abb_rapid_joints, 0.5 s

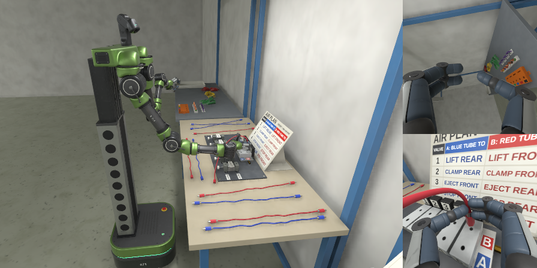R joints 3 23 62 84 -67 3, 769 -88 122, 90 41 -17, 42 -91 1, 1, tips 0 -11 129, 12 6 131, -12 9 130. L joints 75 12 133 17 -101 -34, 333 699 373, 79 61 -10, -23 14 -96, 23, tips 0 21 130, 12 -19 130, -12 -19 130. Torso joints 660. Base. Camera 295 -1428 804, 10 91 -40, 99 -11 0
T_ROB_R: MoveAbsJ [2.8,22.9,61.6,84.0,-67.5,3.0], vmax, fine, tool0;
T_ROB_R: g_MoveTo 1.2;
T_ROB_R: Set_thumb [0.0,-11.1,128.9];
T_ROB_R: Set_index [11.5,5.7,130.8];
T_ROB_R: Set_middle [-11.5,8.8,130.2];
T_ROB_L: MoveAbsJ [74.6,12.3,133.1,17.3,-101.0,-34.0], vmax, fine, tool0;
T_ROB_L: g_MoveTo 22.8;
T_ROB_L: Set_thumb [0.0,20.6,129.6];
T_ROB_L: Set_index [11.5,-19.4,130.2];
T_ROB_L: Set_middle [-11.5,-19.4,130.2];
Set_torso [660.0];
Set_base [0.0,0.0,0.0];

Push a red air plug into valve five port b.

T_ROB_R: MoveAbsJ [2.8,23.5,58.5,84.5,-67.3,1.2], vmax, fine, tool0;
T_ROB_R: g_MoveTo 0.6;
T_ROB_R: Set_thumb [0.0,-7.7,126.9];
T_ROB_R: Set_index [11.5,2.5,128.9];
T_ROB_R: Set_middle [-11.5,6.7,129.1];
T_ROB_L: g_MoveTo 22.7;
T_ROB_L: Set_thumb [0.0,20.7,129.7];
T_ROB_L: Set_index [11.5,-19.0,130.0];
T_ROB_L: Set_middle [-11.5,-19.0,130.0];
Set_base [-0.1,-0.2,0.0];
